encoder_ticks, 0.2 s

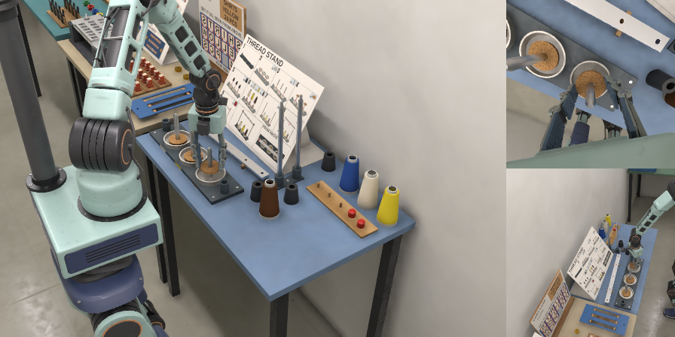R joints -53 48 -19 110 31 27 -36, 389 276 71, 0 -1 -100, 74 -67 0, 57. Torso joints 437. Base. Camera -187 -1024 1151, 38 69 -62, 87 -49 0
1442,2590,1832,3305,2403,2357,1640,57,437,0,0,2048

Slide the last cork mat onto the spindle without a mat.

1458,2614,1852,3300,2412,2332,1629,49,437,0,0,2048
